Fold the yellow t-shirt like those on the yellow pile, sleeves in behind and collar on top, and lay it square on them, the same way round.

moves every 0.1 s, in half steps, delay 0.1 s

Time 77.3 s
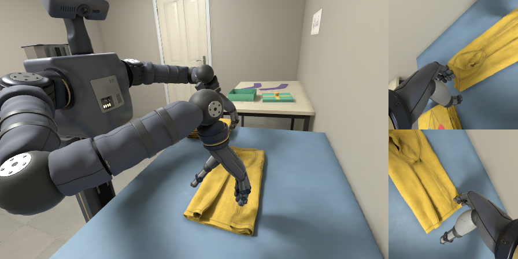C523 R508584350460591499591540503096t515488623i521606624m504606625r487607621l472603603e435544312 L523578439484598507409482536050t515486624i521421625m504421625r487420622l472418609e497536525

R470500478500506500500 L491500473500506500500 B505500520
R469500475500506500500 L490498470500506500500 B505500521
R466500472499508502500 L489500468500508500500 B506500522
R462498470499508502500 L490500466500508500500 B506500523
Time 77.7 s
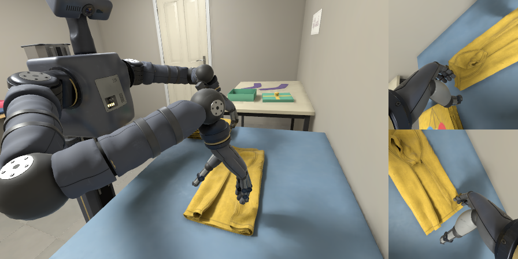C523 R509584351460592498591540504096t515488623i521606624m504606625r487607621l472603603e438543310 L523578441484598507408482535050t515486624i521421625m504421625r487420622l472418609e497537526

R463500468502508501500 L490500464500508500500 B506500523
R464500466502508501500 L489500463500508500500 B506500523
R462500466500510500500 L489500463500510500500 B506500523
R462500466500510500500 L491500462500510500500e516498470 B505500523
